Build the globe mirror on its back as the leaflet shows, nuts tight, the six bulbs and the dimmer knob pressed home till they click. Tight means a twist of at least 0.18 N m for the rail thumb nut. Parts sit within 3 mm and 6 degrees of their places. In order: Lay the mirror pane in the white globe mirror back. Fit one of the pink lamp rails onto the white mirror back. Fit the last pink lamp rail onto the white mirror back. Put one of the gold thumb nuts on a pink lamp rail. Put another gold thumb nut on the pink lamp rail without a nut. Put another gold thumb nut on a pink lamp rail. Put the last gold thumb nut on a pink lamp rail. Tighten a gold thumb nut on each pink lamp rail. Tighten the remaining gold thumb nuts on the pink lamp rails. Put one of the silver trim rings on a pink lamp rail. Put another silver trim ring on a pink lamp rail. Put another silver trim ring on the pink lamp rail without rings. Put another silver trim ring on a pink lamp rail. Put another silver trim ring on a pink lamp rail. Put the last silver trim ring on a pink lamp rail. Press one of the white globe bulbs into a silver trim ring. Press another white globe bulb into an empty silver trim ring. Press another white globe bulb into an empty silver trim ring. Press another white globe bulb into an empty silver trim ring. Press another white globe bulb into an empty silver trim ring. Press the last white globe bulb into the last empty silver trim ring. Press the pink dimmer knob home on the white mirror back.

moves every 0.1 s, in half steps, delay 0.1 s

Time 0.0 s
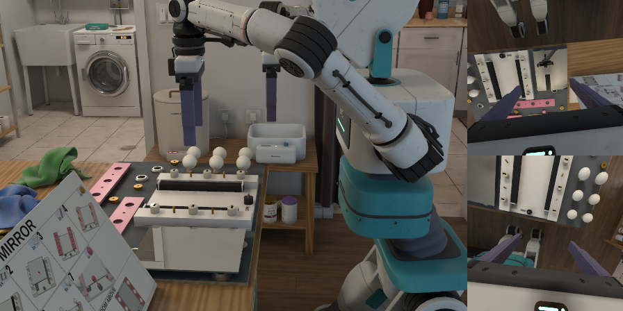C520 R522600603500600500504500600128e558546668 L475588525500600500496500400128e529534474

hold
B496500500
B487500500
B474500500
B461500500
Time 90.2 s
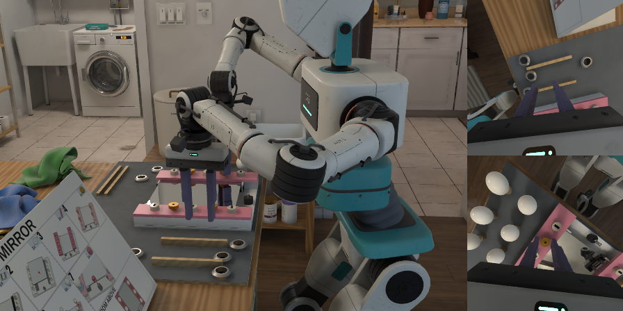C520 R488646613500600500546500411032e505554682 L477635518500600500401500512041e525586462

R500496500500388500500 L485502530500390500500
R500498500498390499500 L484502532500390500500
R500498500498390499500 L484502532500390500500
R500498500500390500500e497512505 L484502532500390500500e478492522
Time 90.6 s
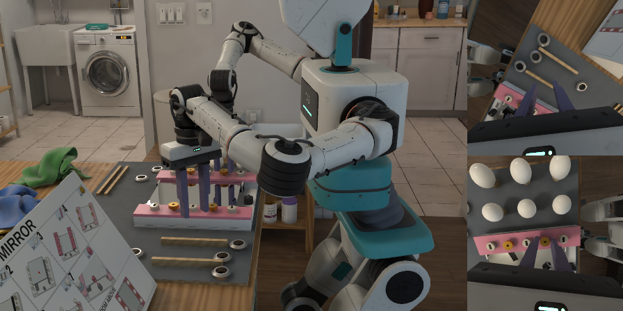C520 R488645613500600500597500475032e505558684 L473636525500600500424500435041e519586468

R500498500500390500500 L485502530500392500500
R500498500500390500500 L485502530502392501500
R500498500500390500500 L484502532502390501500
R500498500500388500500e498510503 L484500532500390500500
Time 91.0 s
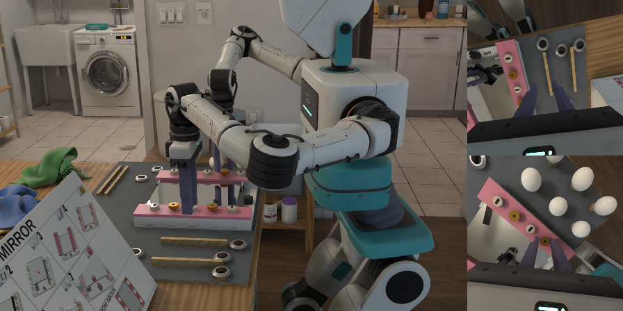C520 R488645613500600500583500556032e504562685 L470636532500600500497500400041e515585473

R500498500500388500500 L484500532500392500500
R500496500500390500500 L482502531500392500500e483488525
R500498500500390500500e498510503 L482502531500390500500e482490527
R501498498500390500500 L484500532500390500500e480498530
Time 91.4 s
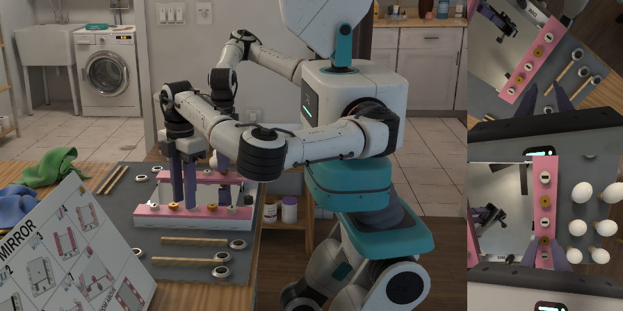C520 R488644613500600500514500599032e503565686 L466637539500600500572500430041e510583479

R501496498500390500500 L483502538502392501500e482494531
R500498500500394500500e498512503 L477506544502396501500e480496539
R499496502500414500500 L473508556500422500500
R500496500500438500500 L470514561500452500500
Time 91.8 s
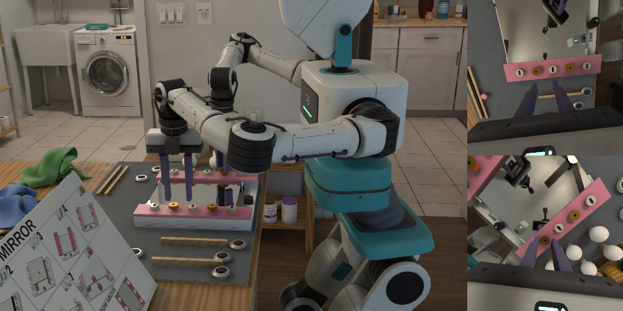C520 R488643613500600500438500579032e503567686 L461637548500600500600500502041e505583487

R502500501500462500500 L477524544499476502500
R500498500500480500500 L487524523
L496518507
L500512500
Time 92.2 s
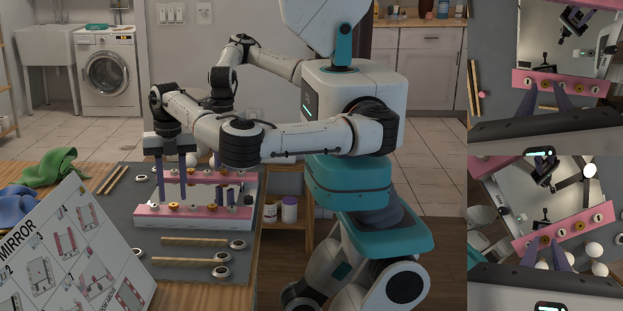C520 R488643613500600500420500560032e503568687 L457642557500600500598500517041e501584496

R500500500500500500500
hold
hold
R500512500 L500512500
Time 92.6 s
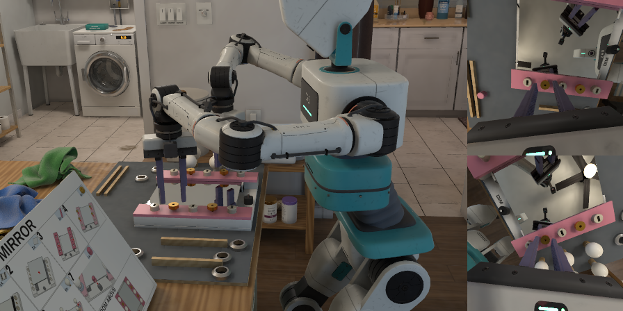C520 R488643613500600500420500560032e503568687 L457643556500600500599500517041e501585496

R500524500 L500524500
R500524500 L500526500
R500518500500500500488 L501518498500500500479
R500510500 L501508498
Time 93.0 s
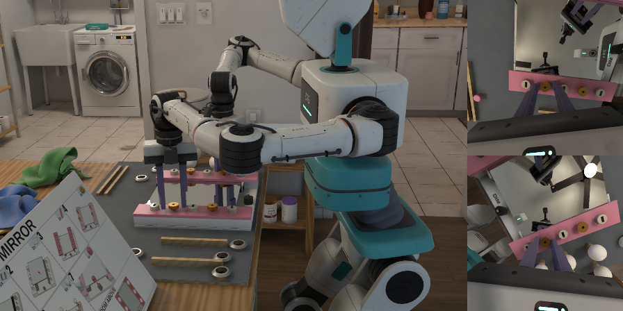C520 R488647613500600500420500560032e502570686 L457647556500600500599500517041e501587496

L500502500
hold
hold
hold
R500500500500508500492 L500500500500508500493
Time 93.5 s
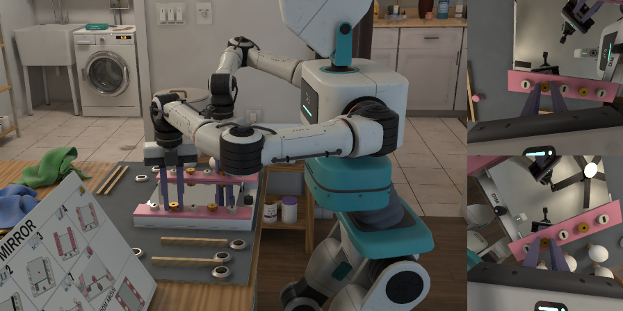C520 R488648613500600500420500560025e502570686 L457648556500600500599500517024e501588496

R500500500500546500500e501490498 L500500500500546500504
R500500500500588500500 L500500500500588500500
R500500500500608500500 L500500500500606500500
R500500500500610500500e502488497 L500500500500610500500e500496500
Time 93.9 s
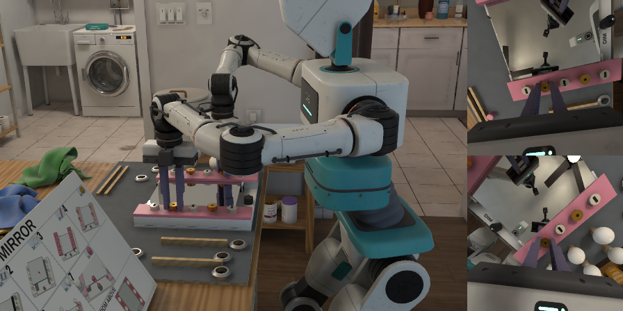C520 R488648613500600500454500589025e502569686 L457648556500600500596500473023e501588495

R500500500500610500500 L500500500500612500500
R500500500500612500500 L500500500500612500500
R500500500500612500500e502486497 L500500500500610500500
R499500502500610500500 L500500500500610500500
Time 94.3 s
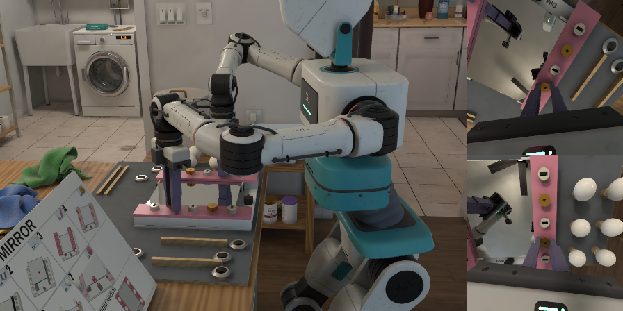C520 R488648613500600500536500593025e502567686 L457648556500600500543500410023e501587495

R499500502500610500500 L500500500500610500500e500494500
R499500502500612500500 L500500500500612500500
R499500502500612500500e503484495 L500500500500612500500
R499500502500610500500 L500500500500610500500
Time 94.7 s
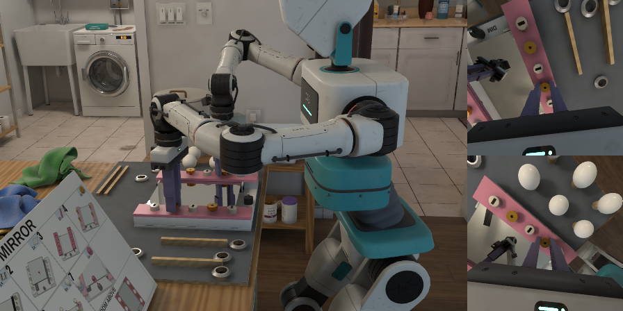C520 R488648613500600500594500535025e503565685 L457648556500600500462500408023e501587495

R501500503500610500500 L500500500500610500500
R501500503500612500500e504484493 L500500500500612500500e500496500
R501500503501612498500 L500500500500612500500
R502500501501610498500 L500500500500610500500
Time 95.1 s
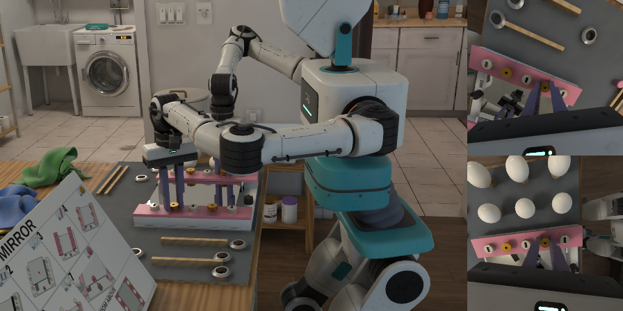C520 R488648613500600500588500453025e503561684 L457648556500600500405500467023e501587495

R502500501500610500500e504482493 L500502500502610501500
R502500501500612500500 L500502500502612501500
R502500501501612498500 L500502500500612500500e500496500
R502500501501610498500 L500502500499610502500
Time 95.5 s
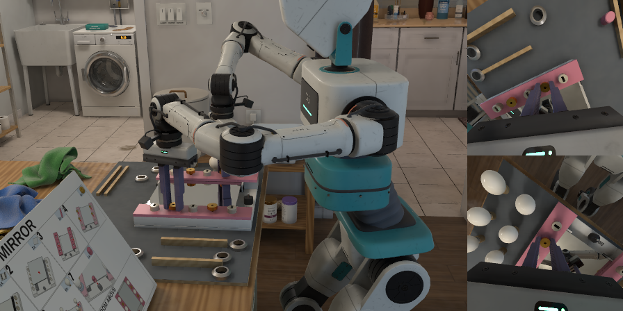C520 R488648613500600500524500403025e504558683 L457648556500600500413500549023e501587495

R502500501500610500500e506478490 L500502500501610503500
R502500501500612500500 L500502500500612500500
R502500501500612500500 L500502500500612500500
R502500501500610500500 L500502500500610500500e502494497
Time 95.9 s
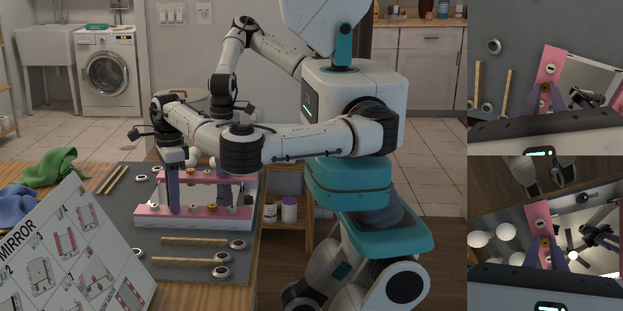C520 R488648613500600500443500418025e505554681 L457648556500600500478500598023e501587496

R503500499500610500500e505476487 L500502500500610500500
R503500499500604500510 L500502500500604500510
R501500498500566500507 L500502500500566500509
R500500500500526500500 L500502500500526500500
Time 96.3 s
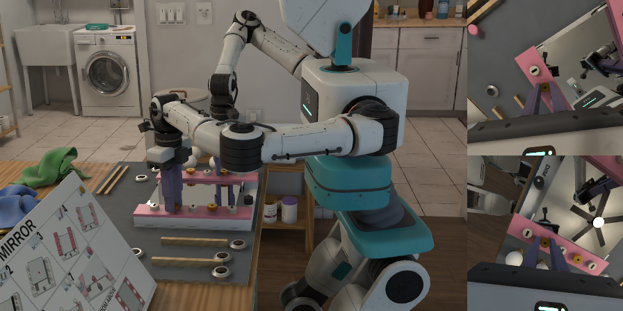C520 R488648613500600500402500481025e506549679 L457648556500600500553500585024e501586496

hold
hold
hold
hold
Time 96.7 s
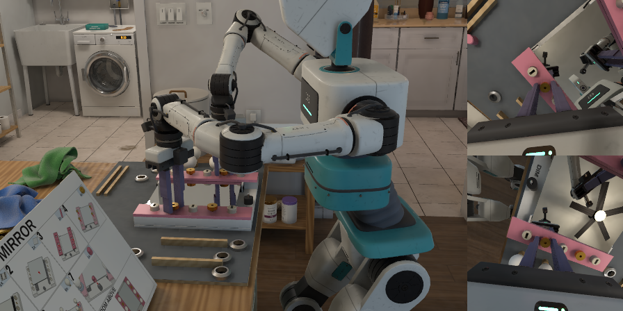C520 R488648613500600500401500486032e507549679 L457648556500600500557500582032e501586496

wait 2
R501500498500452500500 L500498500500454500500
R501500498500406500500 L500500500500406500500
R500500500500392500500e497518510 L500500500500390500500
R499500502500390500500 L500500500500390500500
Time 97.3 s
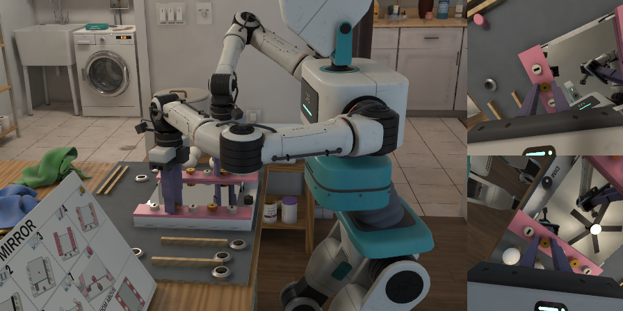C520 R488648613500600500412500453032e506551680 L457648556500600500526500597032e501587496

R499500502500388500500 L500500500500390500500e498496499
R500502500500388500500 L499500502500390500500
R500500500500390500500 L500500500500388500500
R500500500500390500500 L500502500500388500500e498500499
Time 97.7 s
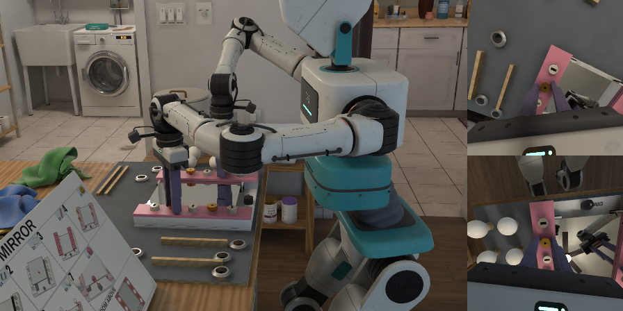C520 R488648613500600500476500403032e505555682 L457648556500600500446500584032e501587495

R500500500500390500500 L500500500500390500500
R500500500500390500500e498512503 L500498500500390500500
R500500500500390500500 L500500500501390498500
R500500500500388500500e500508504 L500500500501388498500e500496500
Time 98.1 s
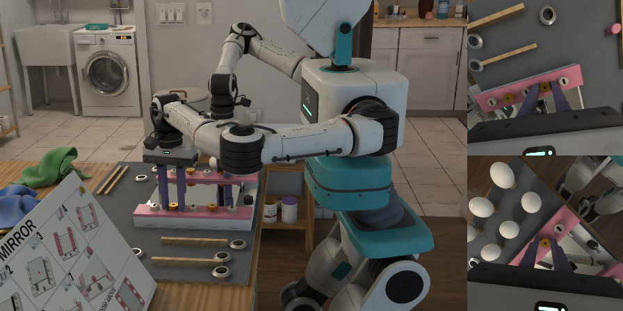C520 R488648613500600500556500417032e504559683 L457648556499600500401499515032e501587495

R500500500500388500500 L500500500500388500500
R500500500500390500500 L500500500500390500500
R500500500500390500500 L500500500501390498500
R500500500500390500500e498510503 L500500500501390498500e499498502
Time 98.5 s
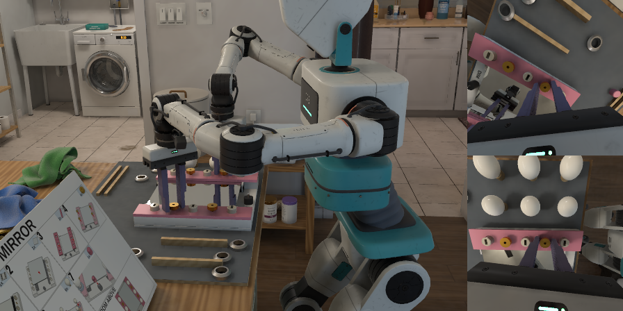C520 R488648613500600500599500487032e503562684 L457648556499600501423500436032e501587495

R502500501501390498500 L502500501500390500500
R500500500500388500500 L500500500500388500500
R500502500500388500500 L500500500501388498500
R500502500500390500500e497510501 L500500500501390498500e499496502
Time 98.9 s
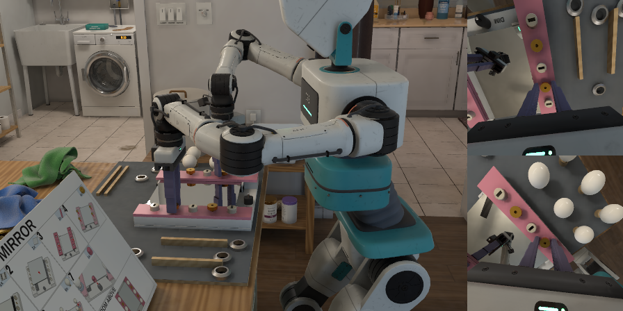C520 R488648613500600500575500566032e503565685 L457648556499600500497500400032e501588495

R500500500500390500500 L500500500500390500500
R500500500500390500500 L500500500500390500500
R500500500500388500500e499508502 L500500500501390498500
R500500500500388500500 L500500500501388498500
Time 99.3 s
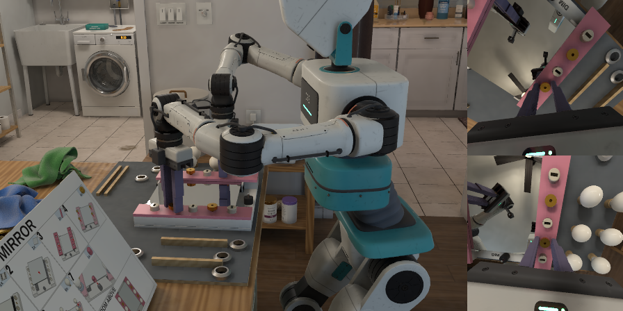C520 R488648613500600500501500600032e502568686 L457648556499600500572501431032e501588495

R500500500500390500500e499506502 L502500501500388500500e500496500
R500500500500398500488 L500500500500396500487
R500500500500434500500 L500500500500434500500
R500500500502474501500 L500502500500474500500
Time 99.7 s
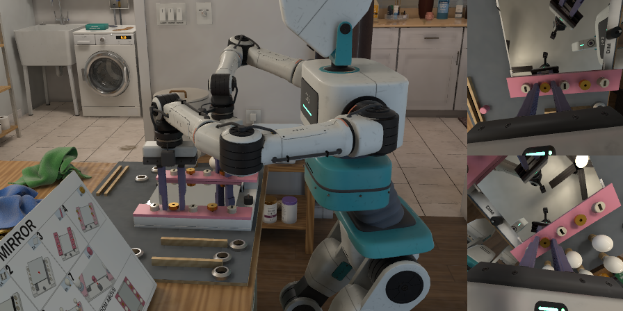C520 R488648613500600500428500569032e502570686 L457648556500600500600500506032e501588496

L500500500
hold
hold
R500500500500500500500 L500500500500500500495
R500500500500500500492
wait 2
R500500500500546500500 L500500500500548500500
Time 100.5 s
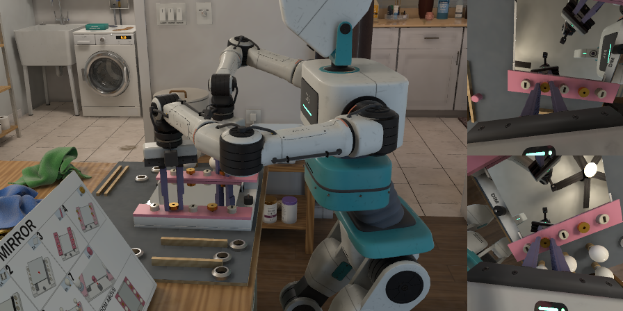C520 R488648613500600500420500560025e502570686 L457648556500600500598500517023e501588496

R500500500500594500500 L500500500500594500500
R500500500500610500500e503488499 L500500500500610500500e500494500
R500500500500610500500 L500500500500610500500
R500500500500610500500 L500500500500610500500
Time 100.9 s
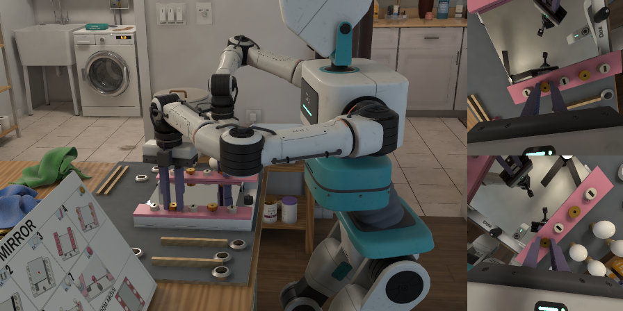C520 R488648613500600500464500593025e502569686 L457648556500600500593500462023e501588496

R500500500500612500500e502486497 L500500500500610500500
R500500500500612500500 L500500500500612500500
R499500502500610500500 L500500500500612500500e501496498
R499500502500610500500 L500500500502610501500
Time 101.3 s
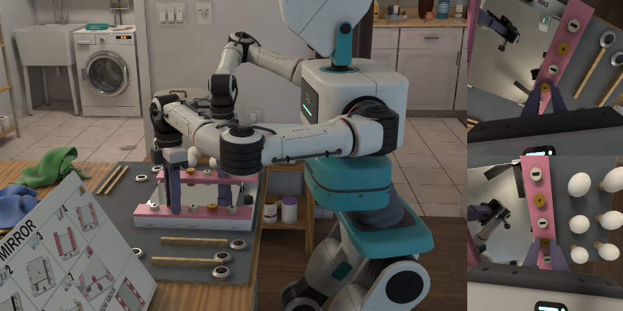C520 R488648613500600500546500589025e502566685 L457648556500600500534500406023e501588496

R499500502500612500500e503484495 L500500500502610501500
R499500502500612500500 L500500500500612500500
R499500502500610500500 L499500502500612500500
R501500503500610500500e503486495 L499500502500610500500e500496500
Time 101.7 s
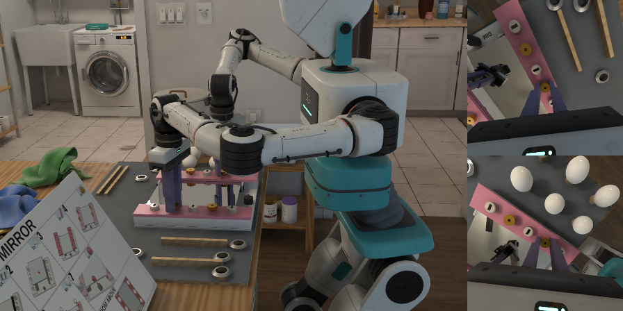C520 R488648613500600500597500525025e503564685 L457648556500600500452500412023e501587495

R501500503500612500500 L499500502500610500500
R501500503500612500500 L499500502500612500500
R502500501501610498500e502484492 L499500502502612501500
R502500501501610498500 L499500502502610501500
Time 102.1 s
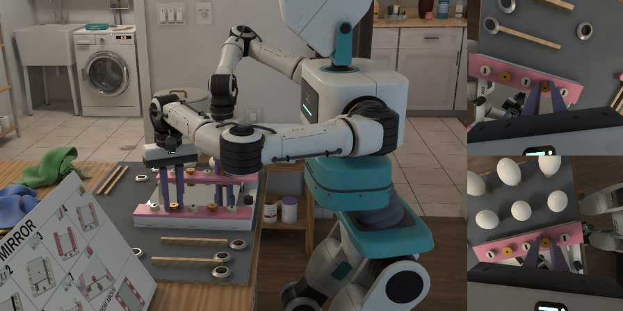C520 R488648613500600500583500444025e503561684 L457648556500600500403500477023e501587496

R502500501500610500500 L499500502502610501500e499496497
R502500501500610500500 L499500502501612503500
R502500501500612500500e505480491 L499500502501612503500
R502500501500612500500 L500500500502610501500
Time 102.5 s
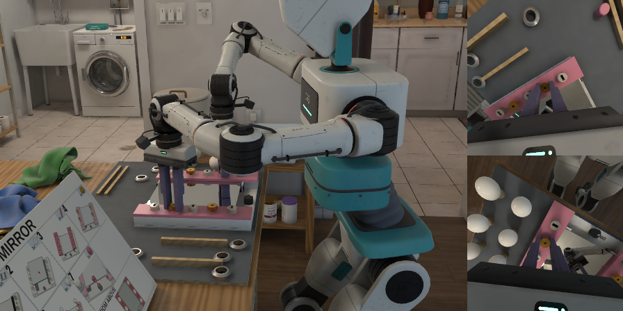C520 R488648613500600500514500401025e504558683 L457648556500600500418500558023e501587496

R502500501501610498500 L500500500500610500500
R502500501500610500500e506480490 L500500500500612500500e501496498
R503500499500612500500 L500500500502612501500
R503500499500612500500 L500500500502610501500
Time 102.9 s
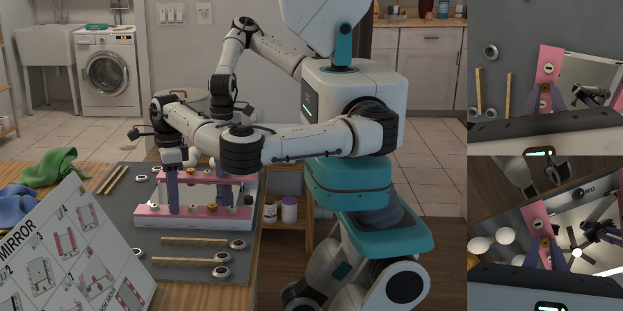C520 R488648613500600500435500424025e505553681 L457648556500600500489500599023e501587496

R503500499500602500510e505478487 L500500500500602500510e501498498
R501500498500566500507 L500500500500566500509
R501500498500526500500 L500500500502526501500
R500500500
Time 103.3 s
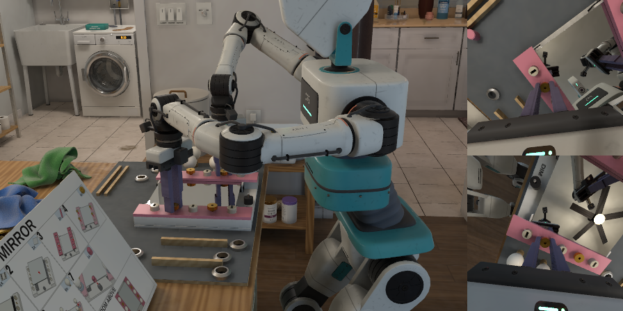C520 R488649613500600500401500484028e506549679 L457648556500600500555500583032e501587496

R500500500500500500500 L500500500500500500500
hold
hold
hold
